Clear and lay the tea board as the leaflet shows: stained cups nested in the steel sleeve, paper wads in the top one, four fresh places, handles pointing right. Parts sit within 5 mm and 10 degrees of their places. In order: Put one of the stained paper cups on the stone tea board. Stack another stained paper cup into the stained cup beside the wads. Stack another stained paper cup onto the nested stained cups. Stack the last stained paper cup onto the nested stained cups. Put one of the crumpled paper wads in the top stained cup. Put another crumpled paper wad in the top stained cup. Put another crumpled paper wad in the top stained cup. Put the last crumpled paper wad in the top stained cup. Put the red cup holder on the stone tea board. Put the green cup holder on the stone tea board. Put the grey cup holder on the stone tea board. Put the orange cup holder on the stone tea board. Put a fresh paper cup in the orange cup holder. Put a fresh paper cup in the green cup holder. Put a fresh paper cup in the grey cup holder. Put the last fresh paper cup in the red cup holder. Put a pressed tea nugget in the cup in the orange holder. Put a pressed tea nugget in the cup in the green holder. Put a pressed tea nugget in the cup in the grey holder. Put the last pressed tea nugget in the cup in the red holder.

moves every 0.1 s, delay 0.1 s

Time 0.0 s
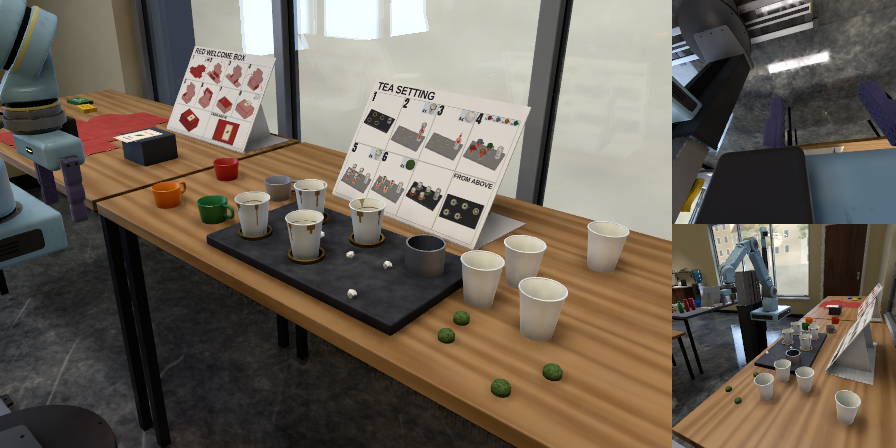C524 R409573423500600499573499431072e359480473

hold
B500497501
B500488504
B500476509
B500464513
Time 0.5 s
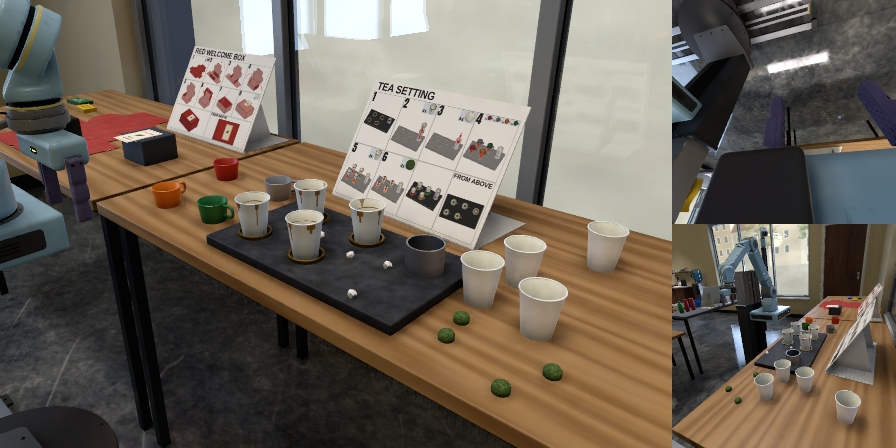C524 R413572421501600499574499432072e363479470

B500455516
B499447519
B498441521
B497439521
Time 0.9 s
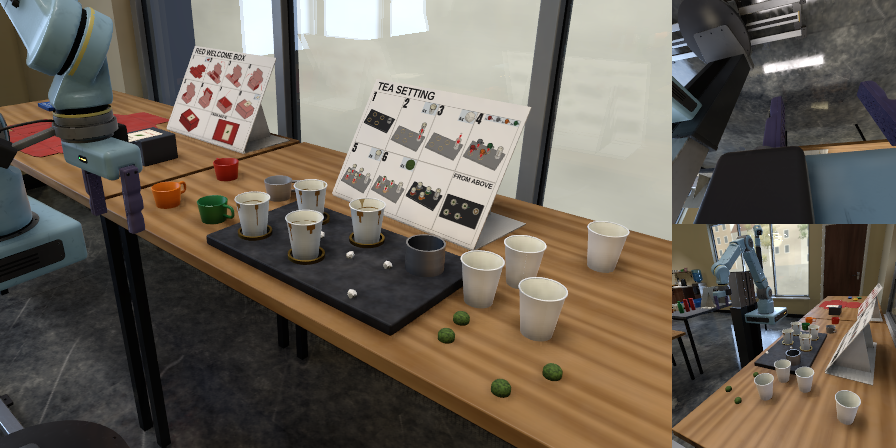C524 R434573411501600499577499437072e381480457

B496439521
B495441521
B494445520
B495452518
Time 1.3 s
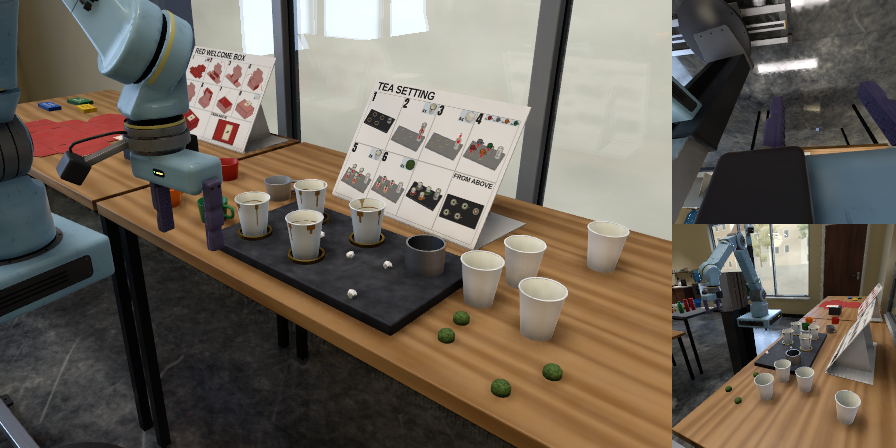C524 R457573399500600500581499442072e402480442

B496461514
B496472510
B497483506
hold
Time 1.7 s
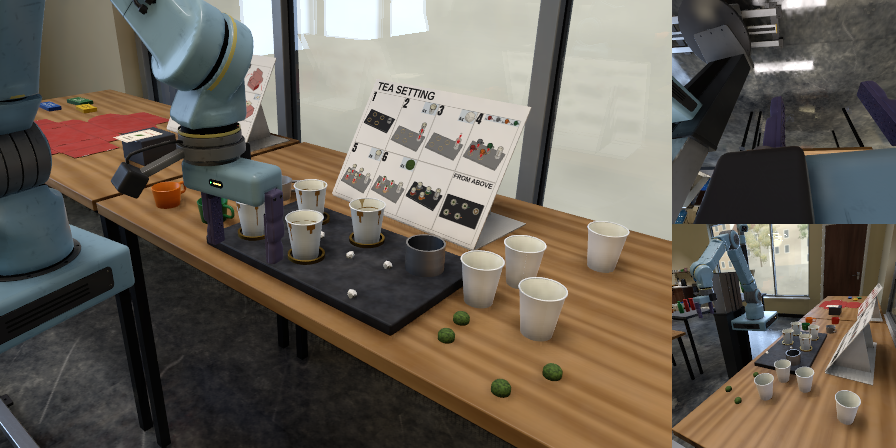C524 R469573393500600500583499444072e412480434

hold
hold
hold
hold
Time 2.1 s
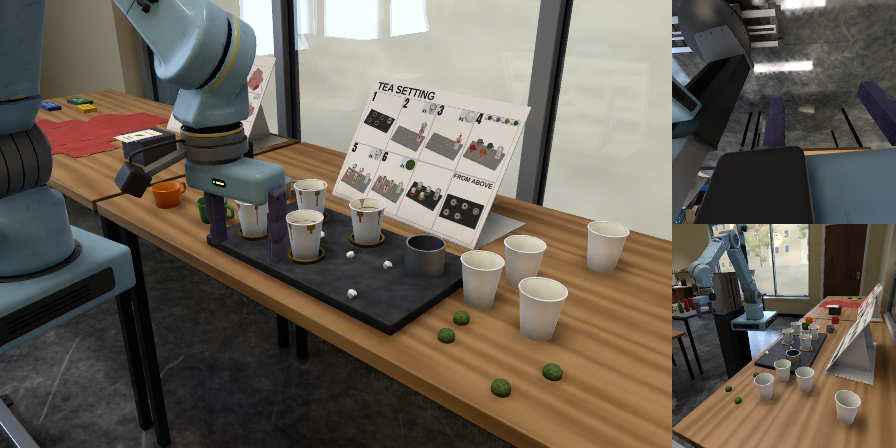C524 R469573393500600500583499444072e412480435

hold
R499503513500501500460
R498506528501503501460
R498507540501504501460
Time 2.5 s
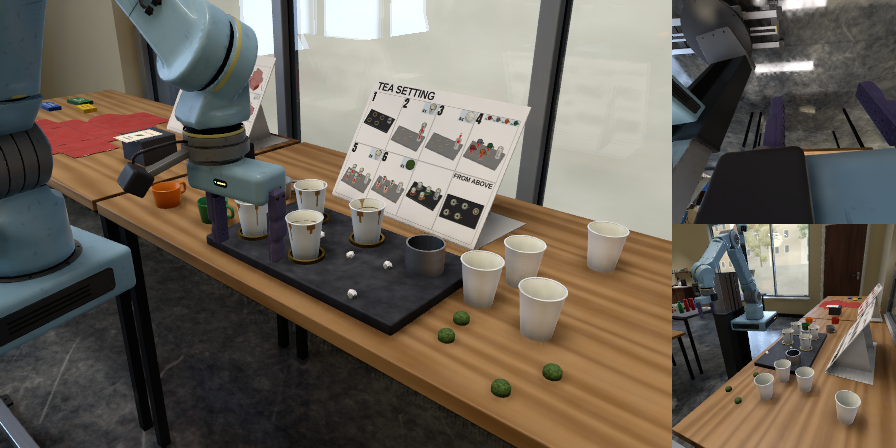C524 R469574400500600500582500443061e412479437

R498509546501505501463
R497510550501505501500
R497510550501505502500
R497510550501506502500
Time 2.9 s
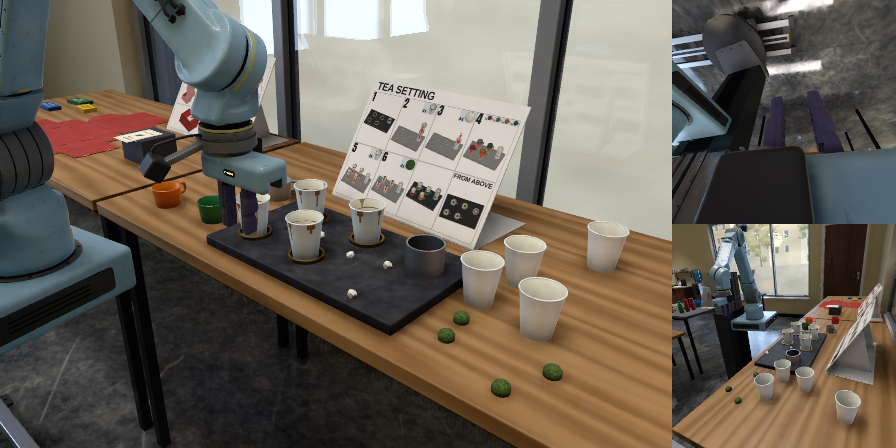C524 R468578421498600502577503437024e410476446

R497510550501506501500
R497510549501505501500
R497510549501505501500
R498510550501505501500
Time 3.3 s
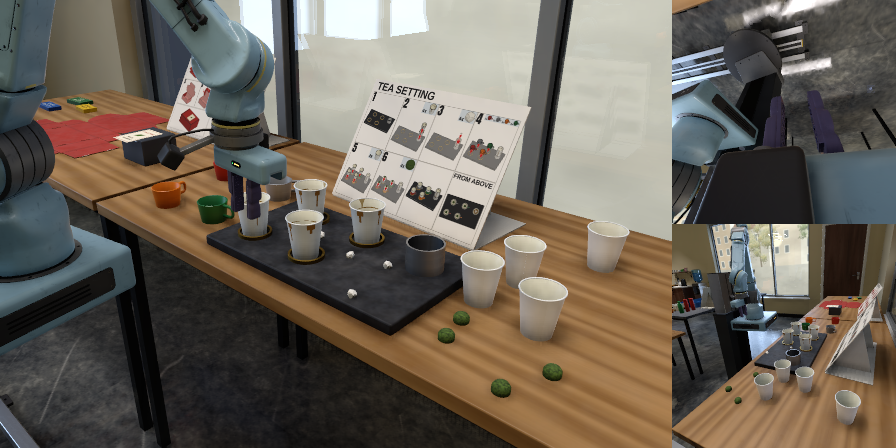C524 R466583443497600503571505430024e411475453

R497510550502505501500
R497511550502505502500
R497510550501505502500
R498510550501505501500
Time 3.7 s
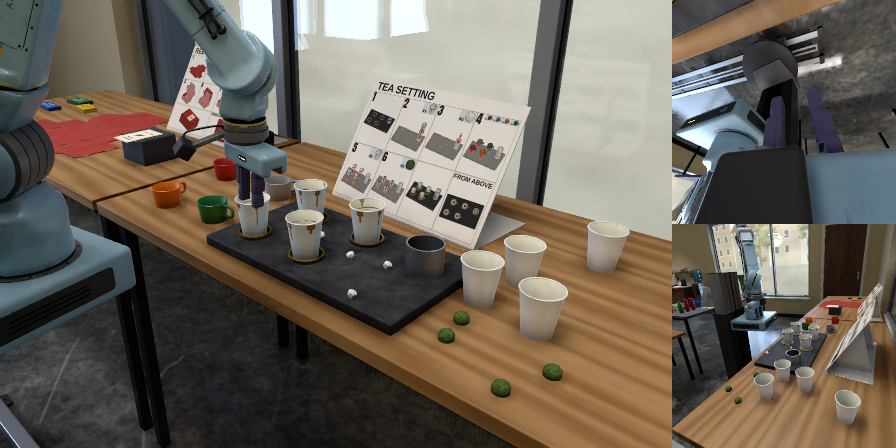C524 R465587465495600506566508425024e413476461

R497510549502505501500
R497510549502506501500
R498511550501505501500
R498512549501505500500
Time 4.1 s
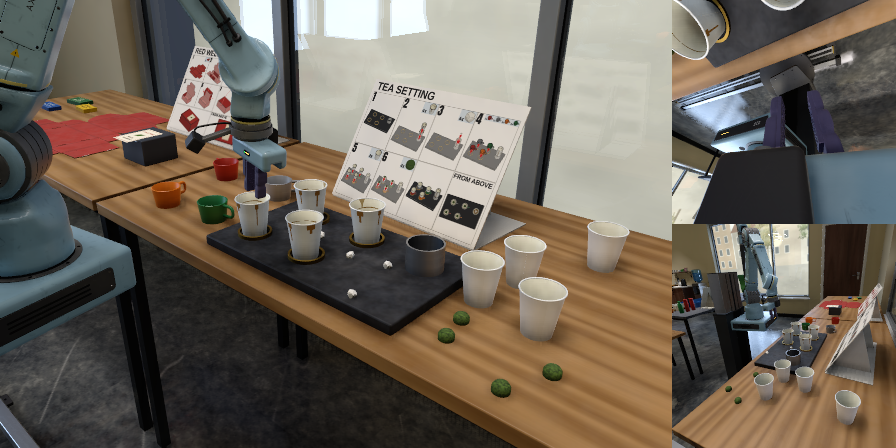C524 R464592487494599508559510420024e418478470

R498515548502505500500
R497518546502504501500
R498521543501503501500
R498520534
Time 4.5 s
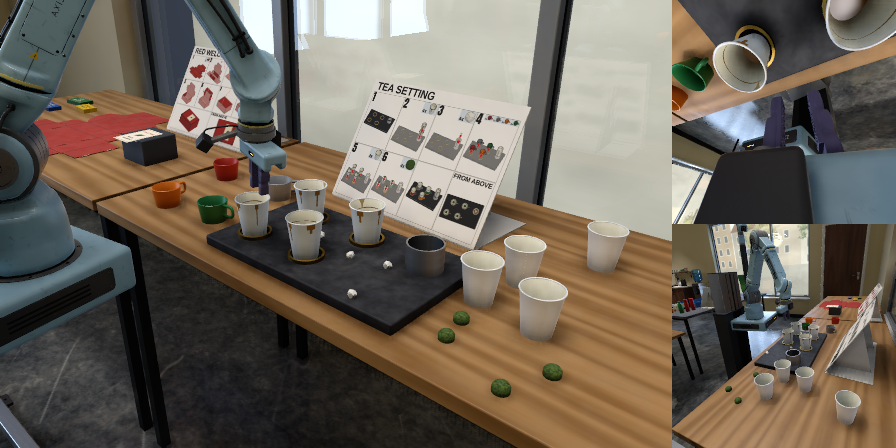C524 R463600508493599511554512417024e424483481

R498517521
R499510510
hold
hold
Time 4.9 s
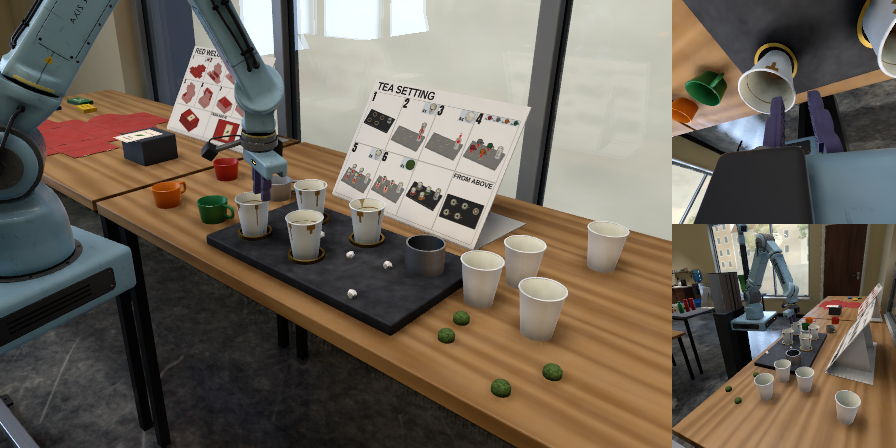C524 R463605514493599511553513416024e427486485

R500499499500501500500
R501500500
hold
R500500500
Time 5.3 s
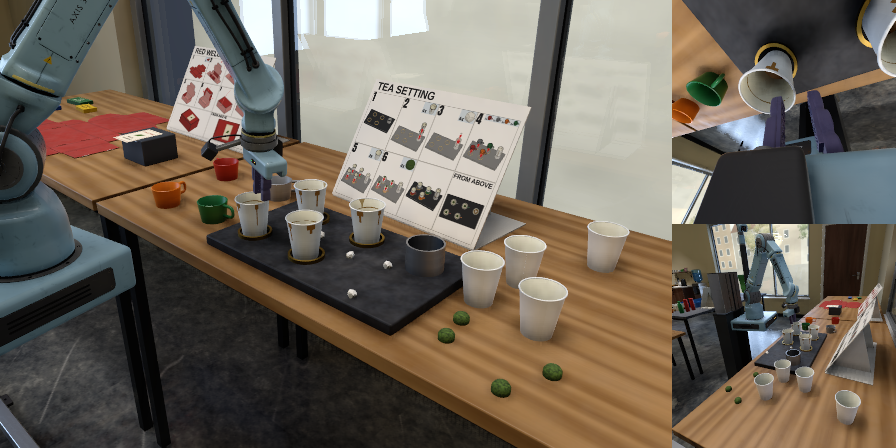C524 R463605514494599511553513416024e427486485

hold
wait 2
R499502498
R498506497
R499511498
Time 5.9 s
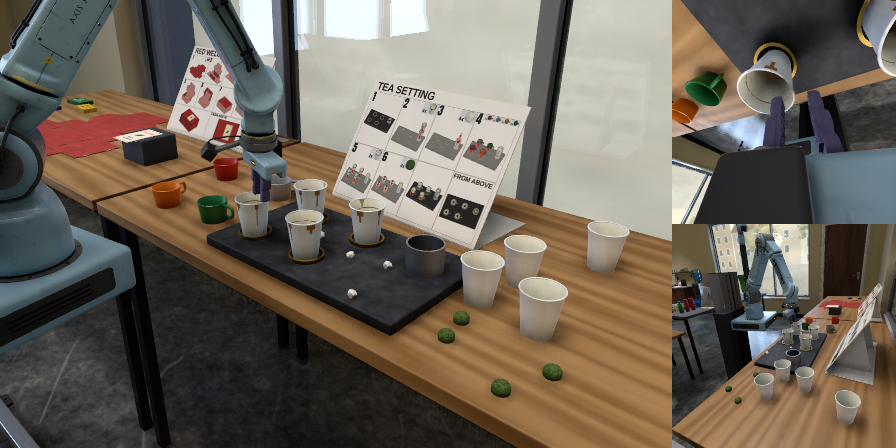C524 R462606513494599511553513416024e428487485

R500515500
R500515499
R500512498500500499476
R500506499
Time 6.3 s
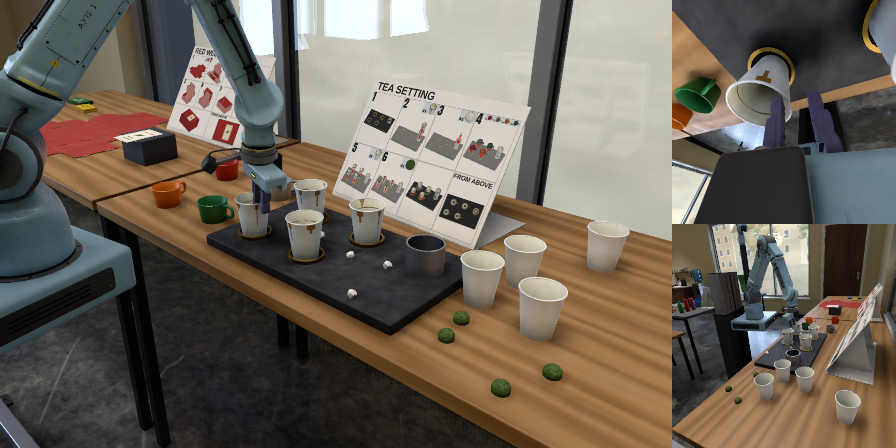C524 R462612513494599511553512416024e432490486

R500503500
hold
hold
hold
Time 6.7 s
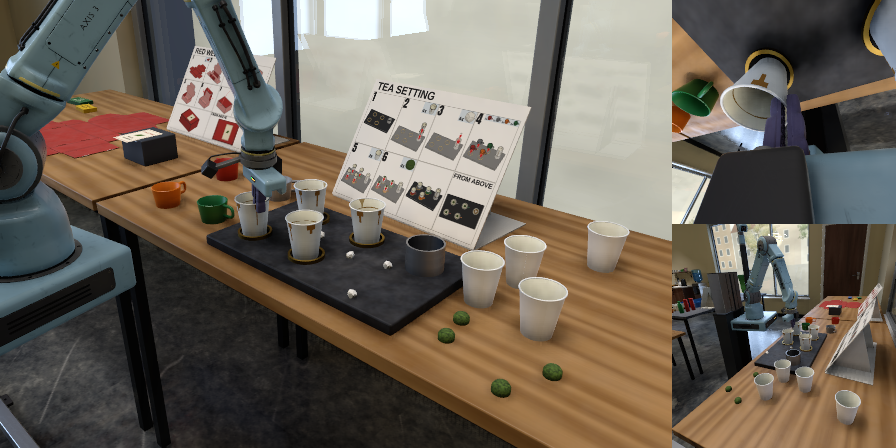C524 R462613513494599511553512416003e432490487

R501486499
R504472498
R516465492
R530467487
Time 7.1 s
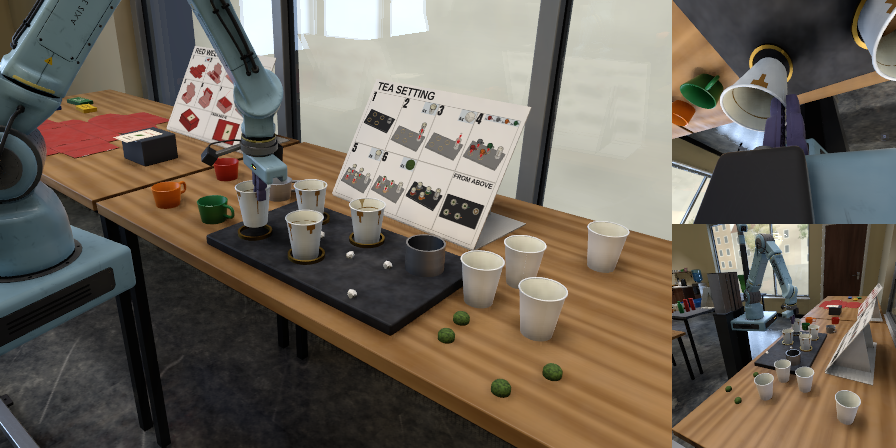C524 R465603511495599511553512416003e427485483

R538469483
R540471481
R542474480
R543476480
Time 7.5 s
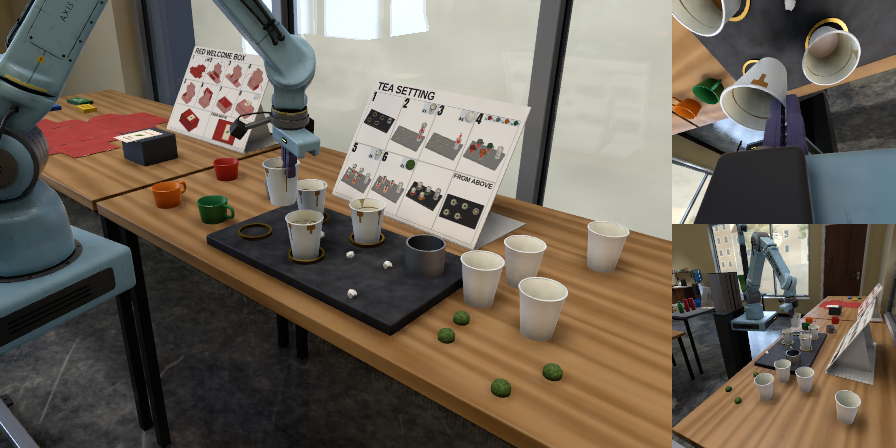C524 R483590503494599511553512416003e428485477

R544480480
R545485480
R548491479e527519488
R547496478
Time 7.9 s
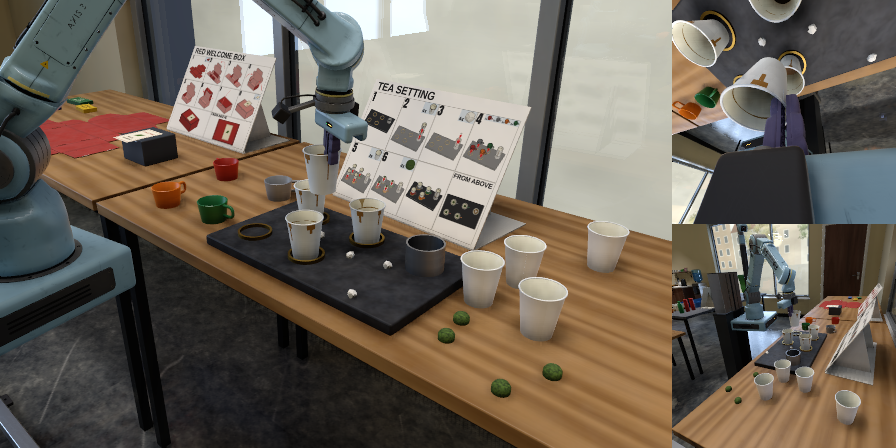C524 R503582494494599510553512416003e437491473

R547502478
R547508479
R547514479500500500500
R546517479
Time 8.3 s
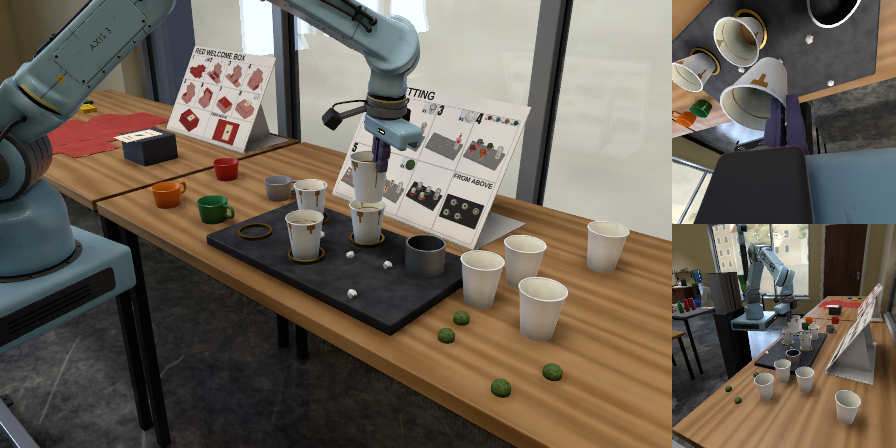C524 R524585484494599510553512416003e452505469

R544521480
R540523481
R531523485
R521519491
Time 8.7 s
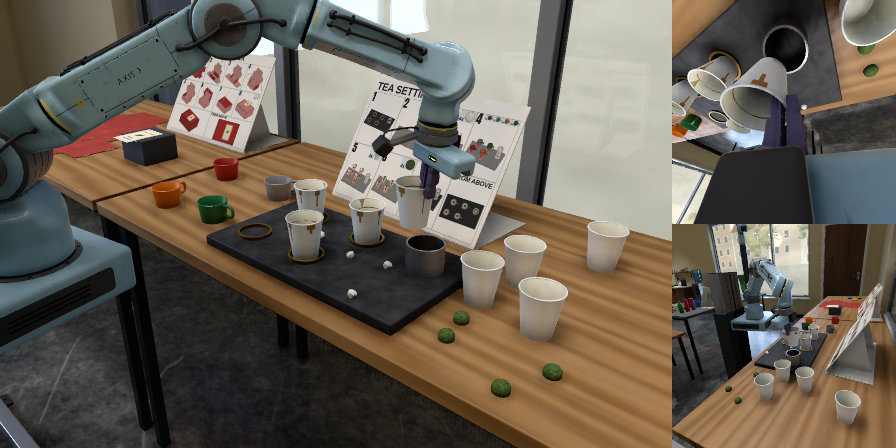C524 R541594476494599510553512416003e465525466

R510511497
R503504499
R500500500
hold
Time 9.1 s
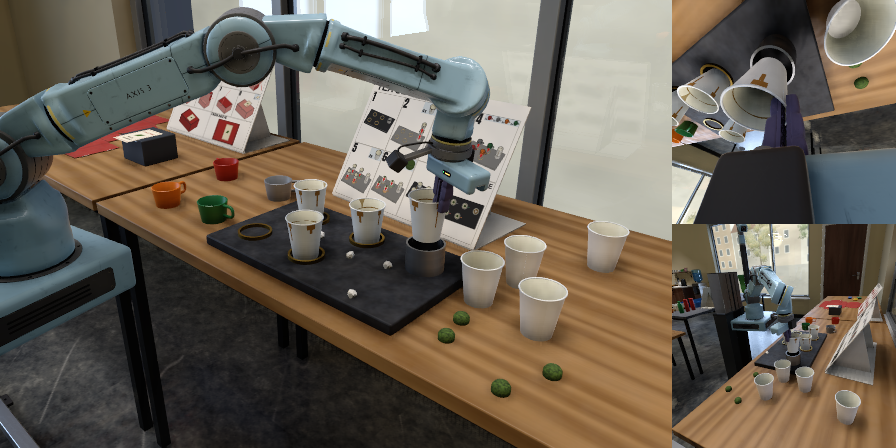C524 R543597475494599510553512416003e467530466

hold
hold
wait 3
R500515500
R501529499501500500500
